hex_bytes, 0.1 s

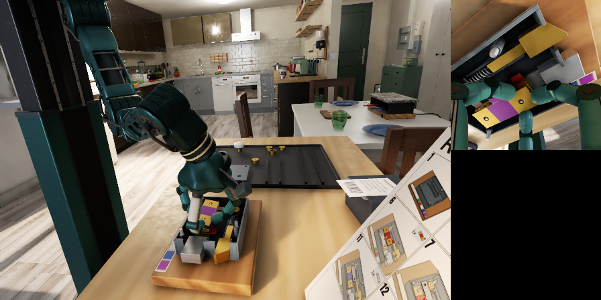R -67 302 434, -14 99 5, -95 -12 -29, 27, tips 0 -24 136, 14 8 134, -23 13 135. Base. Camera 1154, -2 33 95, 100 7 0

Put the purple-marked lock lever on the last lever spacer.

8007FF80B800800800D4F8007FC81280B80C8137F280E814800800800
